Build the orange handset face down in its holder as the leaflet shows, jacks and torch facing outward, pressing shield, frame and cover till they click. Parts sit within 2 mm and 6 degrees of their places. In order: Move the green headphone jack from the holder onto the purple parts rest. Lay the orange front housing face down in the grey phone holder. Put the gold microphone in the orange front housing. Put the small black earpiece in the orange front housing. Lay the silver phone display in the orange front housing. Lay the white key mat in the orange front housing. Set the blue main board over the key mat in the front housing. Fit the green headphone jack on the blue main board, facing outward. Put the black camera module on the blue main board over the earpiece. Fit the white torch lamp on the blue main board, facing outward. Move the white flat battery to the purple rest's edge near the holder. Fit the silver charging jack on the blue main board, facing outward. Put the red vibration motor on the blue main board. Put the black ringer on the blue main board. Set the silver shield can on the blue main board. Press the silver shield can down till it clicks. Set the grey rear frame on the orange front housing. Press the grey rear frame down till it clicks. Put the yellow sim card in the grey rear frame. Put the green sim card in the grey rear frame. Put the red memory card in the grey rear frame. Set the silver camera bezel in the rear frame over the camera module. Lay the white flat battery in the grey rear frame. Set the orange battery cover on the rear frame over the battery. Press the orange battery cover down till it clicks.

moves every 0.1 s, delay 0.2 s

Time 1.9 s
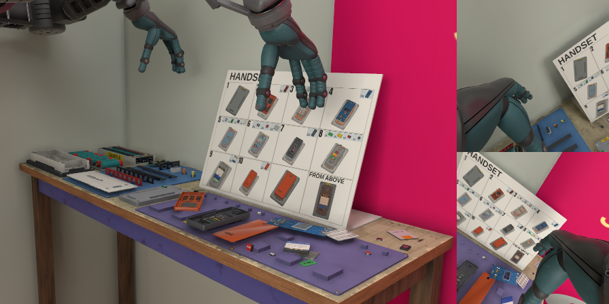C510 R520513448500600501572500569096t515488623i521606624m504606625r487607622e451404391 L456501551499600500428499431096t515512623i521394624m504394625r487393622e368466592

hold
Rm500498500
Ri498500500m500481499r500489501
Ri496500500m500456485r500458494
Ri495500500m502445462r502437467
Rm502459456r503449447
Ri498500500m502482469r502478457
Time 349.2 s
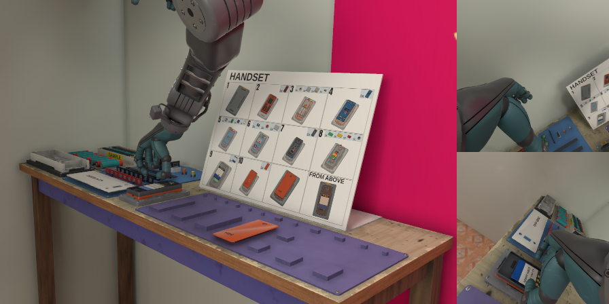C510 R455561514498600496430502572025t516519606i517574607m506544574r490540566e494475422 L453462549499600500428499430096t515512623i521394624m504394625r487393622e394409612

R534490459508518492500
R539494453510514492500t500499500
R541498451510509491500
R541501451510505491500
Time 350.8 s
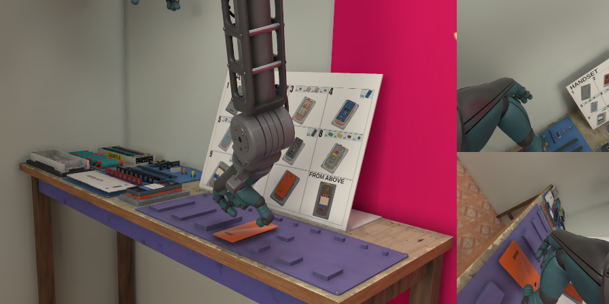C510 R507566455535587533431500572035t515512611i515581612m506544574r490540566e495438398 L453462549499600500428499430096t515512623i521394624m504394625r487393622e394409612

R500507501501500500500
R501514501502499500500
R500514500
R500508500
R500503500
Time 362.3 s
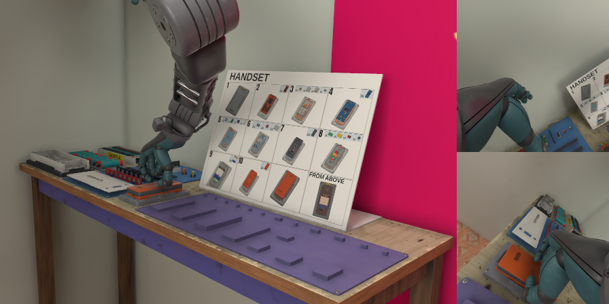C510 R456566514499600501430498571017t517524607i517570608m506544574r490540566e486480418 L453462549499600500428499430096t515512623i521394624m504394625r487393622e394409612

hold
hold
R500499499
R500494499
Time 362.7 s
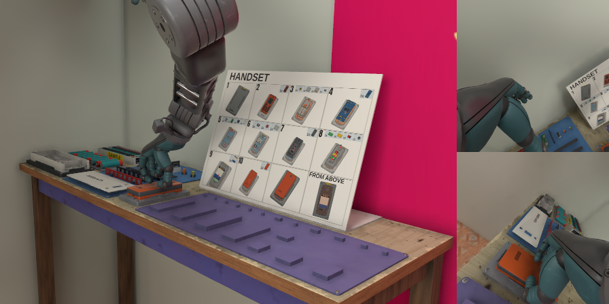C510 R456567515499600502430498571017t517524606i517569607m506544574r490540566e485481418 L453462549499600500428499430096t515512623i521394624m504394625r487393622e394409612

R500486500
R500481501
R500486501
hold
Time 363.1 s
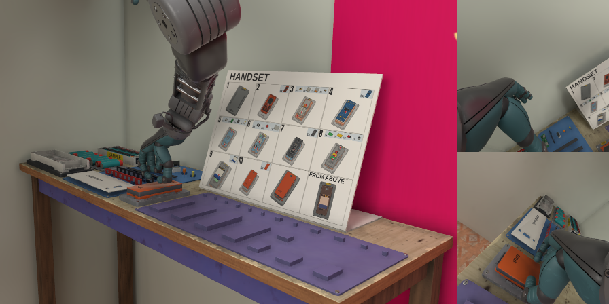C510 R456563514499600501430498571017t517524606i517570608m506544574r490540566e486479418 L453462549499600500428499430096t515512623i521394624m504394625r487393622e394409612

hold
R500500500
R498498500500501500500t499494500i499506500
R489491499500505500500t497486507i498514508
R479484498499510500500t497486509
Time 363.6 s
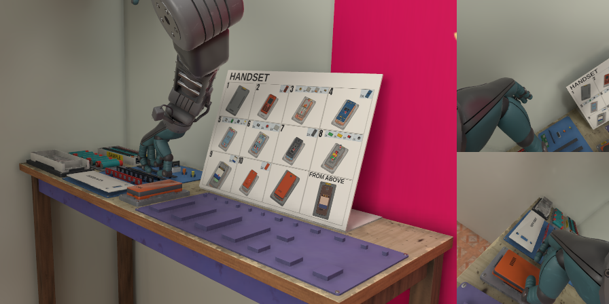C510 R456560514499600501430498571017t517524607i517570608m506544574r490540566e487478417 L453462549499600500428499430096t515512623i521394624m504394625r487393622e394409612

R469482496499515500500i499508506
R465483496499517499500t500496503
R462486496499518499500
R464489497500518499500
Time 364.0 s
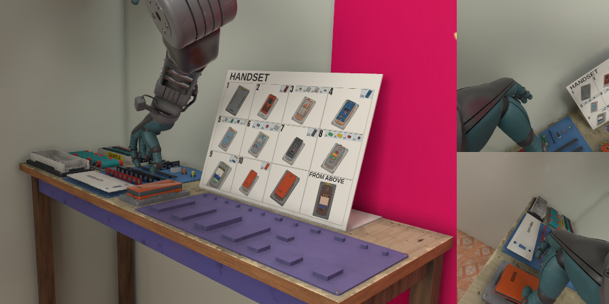C510 R447554513499600501443499582039t514510615i515584616m506544574r490540566e481478411 L453462549499600500428499430096t515512623i521394624m504394625r487393622e394409612

R470494498500515500500
R478499498500512500500
R489500499
R495501499
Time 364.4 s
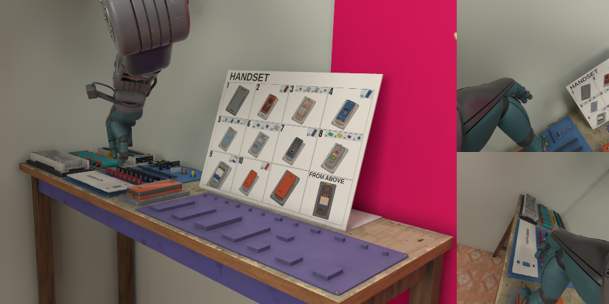C510 R434550512499600500461500592040t515509616i515584616m506544574r490540566e470482406 L453462549499600500428499430096t515512623i521394624m504394625r487393622e394409612

hold
hold
R500500500
hold
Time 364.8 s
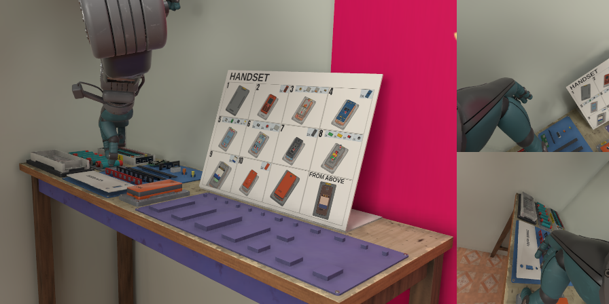C510 R432550512500600500467500594040t515509616i515584616m506544574r490540566e465483404 L453462549499600500428499430096t515512623i521394624m504394625r487393622e394409612

hold
hold
hold
hold
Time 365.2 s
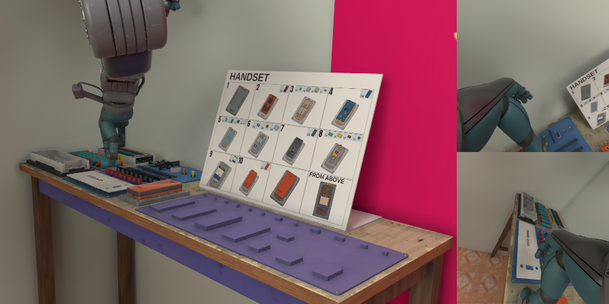C510 R432550512500600500466500594040t515509616i515584616m506544574r490540566e465483404 L453462549499600500428499430096t515512623i521394624m504394625r487393622e394409612

hold
hold
hold
hold
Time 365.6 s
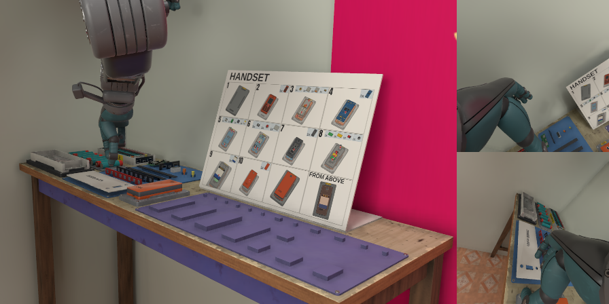C510 R432550512500600500466500594040t515509616i515584616m506544574r490540566e465483404 L453462549499600500428499430096t515512623i521394624m504394625r487393622e394409612

done
